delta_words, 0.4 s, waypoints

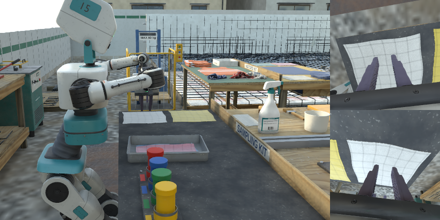R -106 473 1929, -6 85 53, -99 0 -12, 33. L -131 472 2125, -1 100 0, 99 1 12, 33. Base. Camera 558, 0 24 97, 100 0 0

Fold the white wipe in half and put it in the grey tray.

R left 5 down 67 away 6 tipaway 0 L left 5 down 72 away 5 ccw 1 tipright 1 B500500500
